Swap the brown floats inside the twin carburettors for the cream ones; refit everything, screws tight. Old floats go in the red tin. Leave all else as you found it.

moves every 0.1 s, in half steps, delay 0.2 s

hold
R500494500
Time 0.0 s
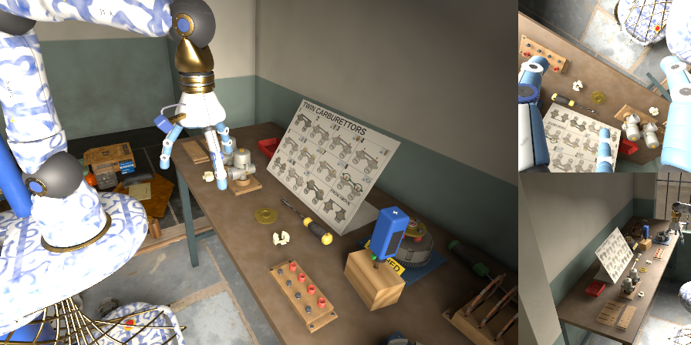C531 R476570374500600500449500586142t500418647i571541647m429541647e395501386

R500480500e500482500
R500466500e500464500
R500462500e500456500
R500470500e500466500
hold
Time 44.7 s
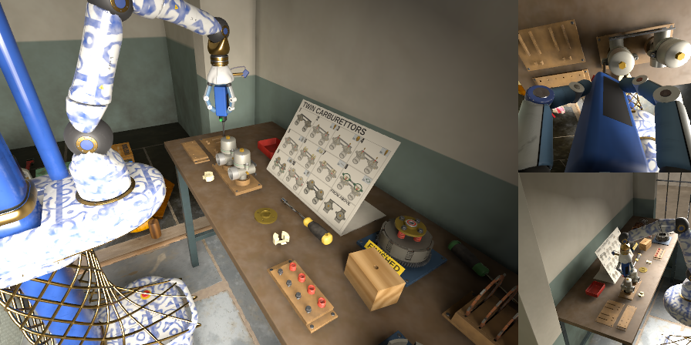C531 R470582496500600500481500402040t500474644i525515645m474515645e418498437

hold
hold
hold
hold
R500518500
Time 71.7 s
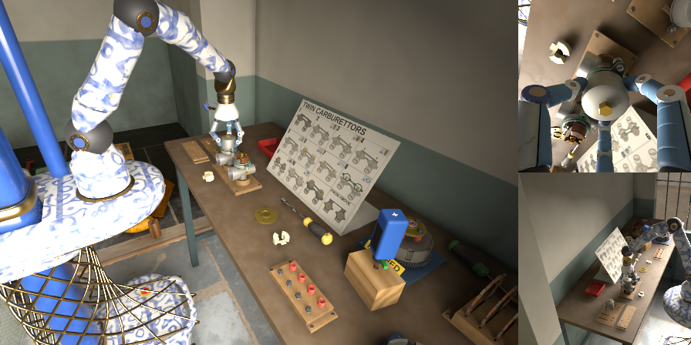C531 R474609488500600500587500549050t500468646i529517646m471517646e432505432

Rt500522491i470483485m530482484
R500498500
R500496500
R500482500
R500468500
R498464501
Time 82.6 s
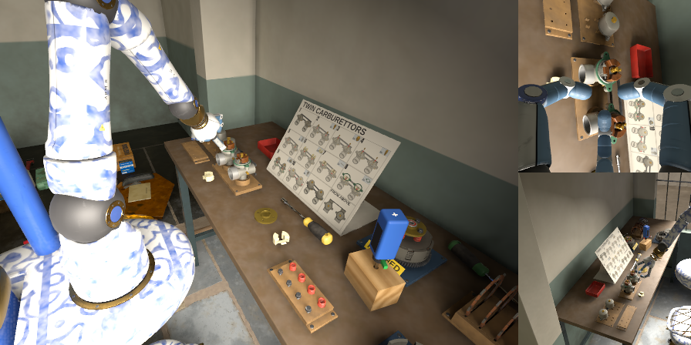C531 R467599470523563574596475491036t500474633i522513633m477513632e434497374

R519514484477524461500
R520514482470526459500
R526512482470526459500
R527512486472524458500
R523514494478520465500
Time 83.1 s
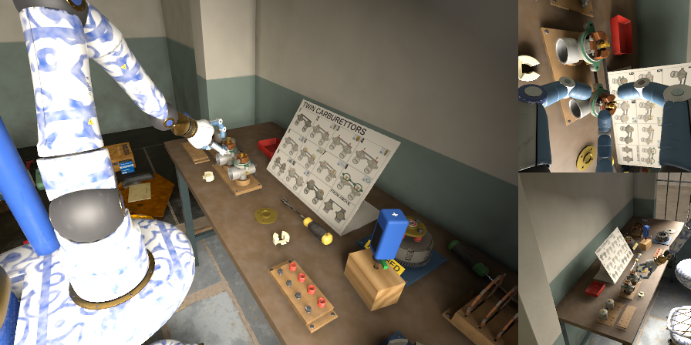C531 R474602464559559555578442478036t500474633i522513633m477513632e414502383

R523516500485514477500e444548547
R526520503492506488500
R523522508
R520518511
R510510507
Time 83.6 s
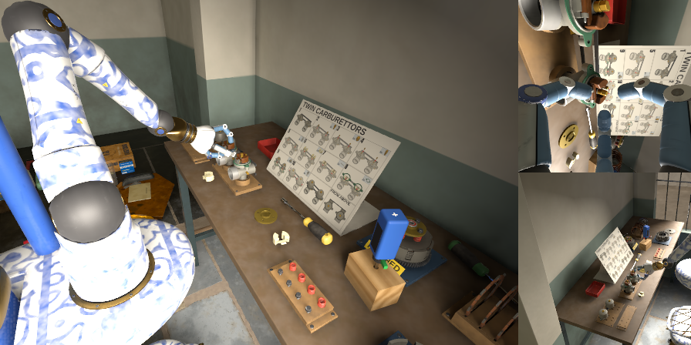C531 R482606463575551541563426478036t500474633i522513633m477513632e401513394

R502504501
hold
hold
R513502503500502500500
R524504504
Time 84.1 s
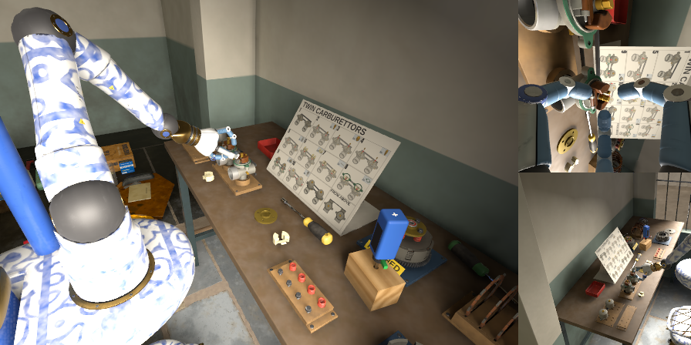C531 R483608464575552542563426478036t500474633i522513633m477513632e401514396

R522508504
R517508501
R512504497
R507500494
R504500491
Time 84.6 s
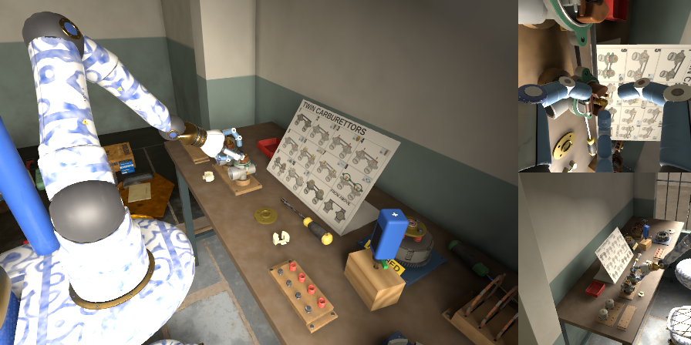C531 R488610465575552541563426478036t500474633i522513633m477513632e404516399

R505500488
hold
hold
R493496498
R488492493
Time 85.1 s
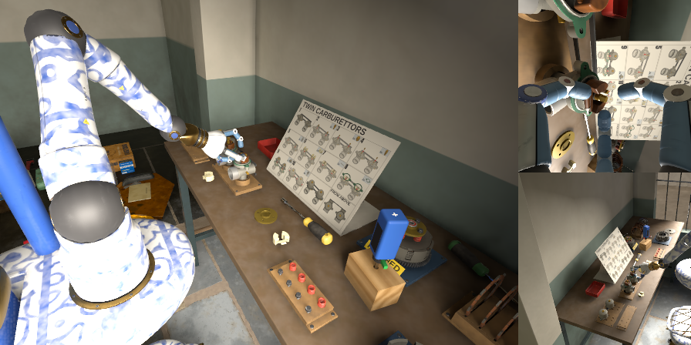C531 R489610463575552541563426478036t500474633i522513633m477513632e405515399

R484488488
R486488485
R491492490
hold
hold
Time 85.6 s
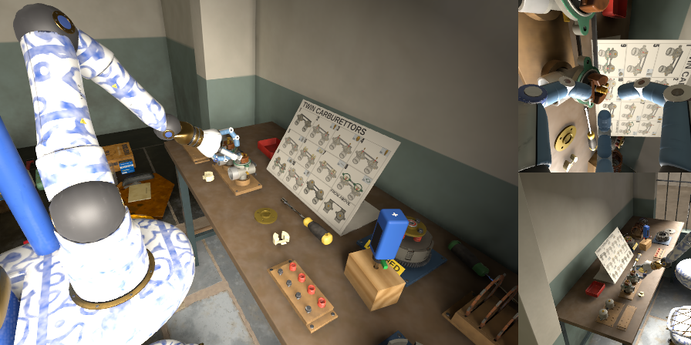C531 R485607460575552541563426478036t500474633i522513633m477513632e403512395

R503504495t500503500i497498500m502499501
R503508489499500502500t500509500i492495500m507496501
R503508489499500504500t500512500i489493500m510494500
R503508489499500504500t500510500i490494500m511494500
R503510489497500503500t500505500i495497499m505497499
R503510489497500503500t500502500i497498499m504498499
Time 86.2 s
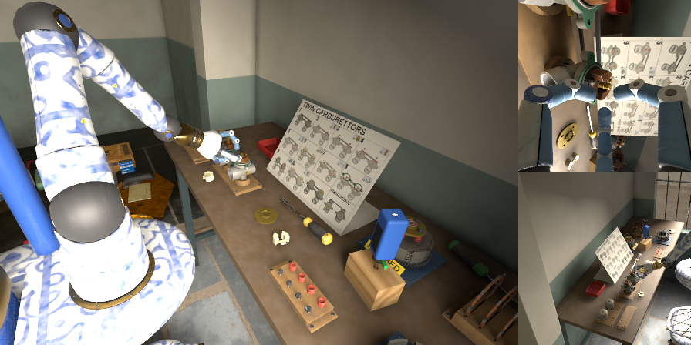C531 R486609458574553541564427478018t500484633i514508633m484509633e405511395

R503510489t500499499
R503508487499500504500t500502498i494497497m506497497
R503508489t500502500i499500500m501499500
R503508489499500502500t500503499i497498498m503498498
Rt500501501i502501501m499501501
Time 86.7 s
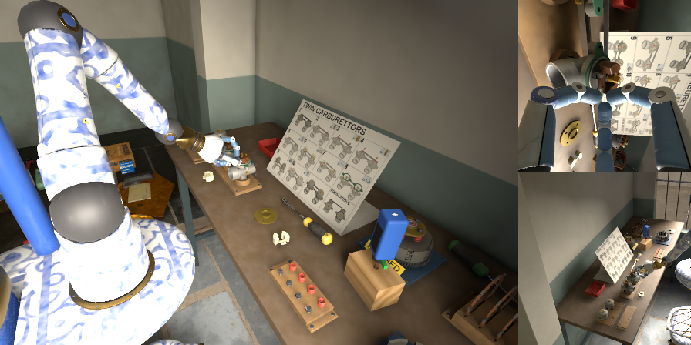C531 R487611455573556540567428479005t500488632i508505631m491505631e407511395

R501502498499500502500
R505504503
R510506506
R512508505m499500501
R509508504
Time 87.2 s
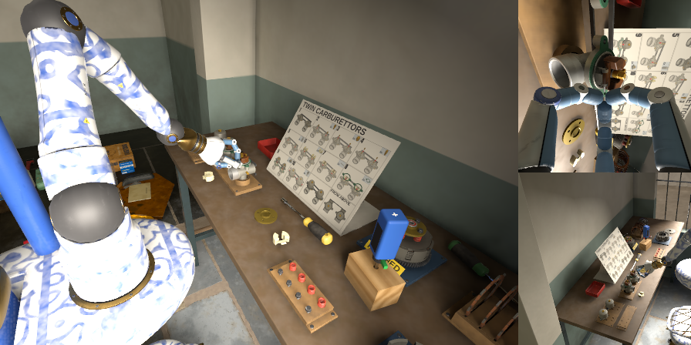C531 R488613455572558539568429480005t500489632i509505632m491505632e408511396

R507504502
hold
Ri501500501
hold
Rt500503500i499499501m503499500
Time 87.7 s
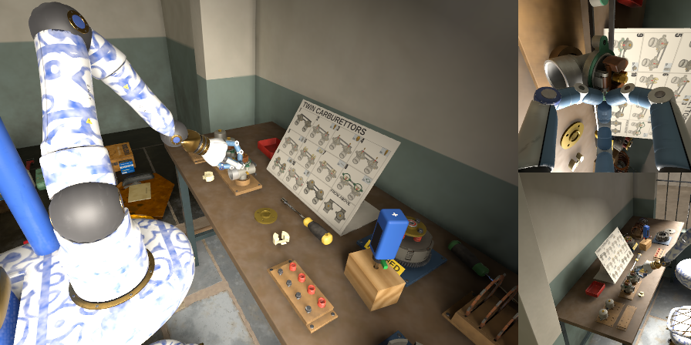C531 R489614455572557539568429480005t500489632i509505631m490505633e409512397

Rt500505500i497498501m504498500
Rt500505500i499500501m505497500
Rt500501499m501500499
R502502501t500508493i491494492m510494491
Rt500515486i482489482m518489480
Rt500518483i478487477m522487475
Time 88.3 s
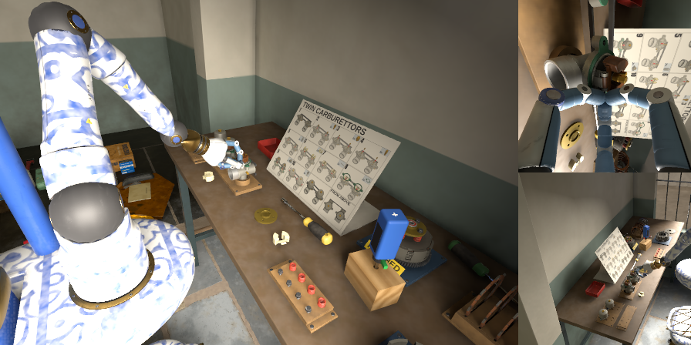C531 R489614455572557539568429480001t500492633i508505632m493504633e409512397

R501500498503502495500t500516486i481488481m518489480
R501500496506502490500t500514489i483488485m516490484
R501500496507500488500t500511492i486490488m515491487
R501500496507498488500t500512491i485490487m515491486
R503500495504500493500i484490486m516490485
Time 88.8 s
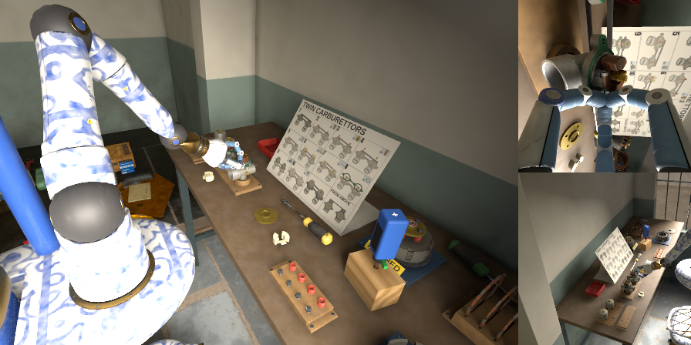C531 R489614455575553540564427478000t500494631i506505631m495503631e408514399

R503500495t500513490i484490485m517490484
R504498493t500514489i483489484m518490483
R504500493i483489483m518490482
Rt500515489i482489483m519489482
Rt500512491i486491487m515491486
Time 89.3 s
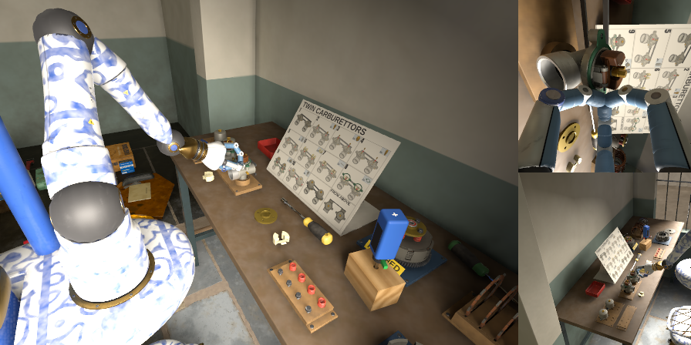C531 R490614454577548542561424476000t500494631i506504631m495503631e409514400

Rt500507494i491493492m510495491
Rt500503498i497496497m505498496
Rt500500499i500498499m502500498
Rt500498499i502499499m500501499
Rt500494500i505501500m496504500
Rt500492500i507503501m493505501
Rt500494501i506503502
Rm496502501
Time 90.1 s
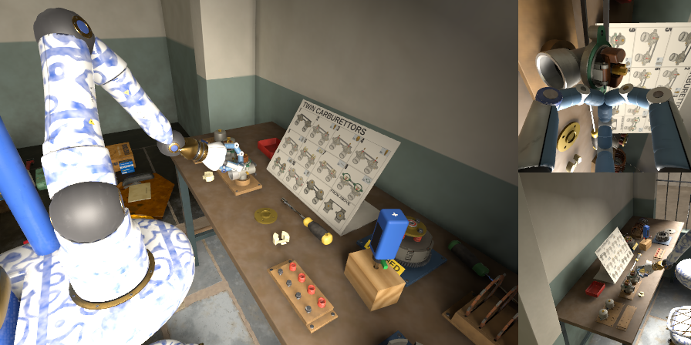C531 R490614453577549542561424476005t500489632i509504631m492506631e409514400

Ri501501501
R501498502499500502500
R499498502497500505500t500501500i499500500m500499500
R499500502497498505500i499500500
Ri499500500
